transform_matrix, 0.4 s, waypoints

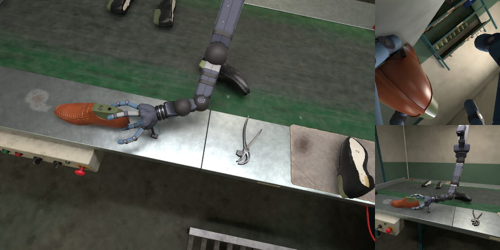R 566 -339 798, 43 -89 -14, 19 -6 98, 126, tips 0 -70 147, 71 0 147, 0 72 147, -73 -1 146. Base. Camera 888 -79 1551, -45 0 -89, -19 98 9
matrix: 0.883 0.186 0.432 0.566 0.449 -0.059 -0.892 -0.339 -0.141 0.981 -0.136 0.798; gripper: 0.126; thumb: 0.000 -0.070 0.147; index: 0.071 0.000 0.147; middle: 0.000 0.072 0.147; ring: -0.073 -0.001 0.146
base: 0.000 0.000 0.000

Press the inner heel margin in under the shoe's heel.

matrix: 0.869 0.241 0.433 0.565 0.457 -0.050 -0.888 -0.335 -0.193 0.969 -0.153 0.796; gripper: 0.131; thumb: 0.000 -0.076 0.146; ring: -0.064 0.001 0.147
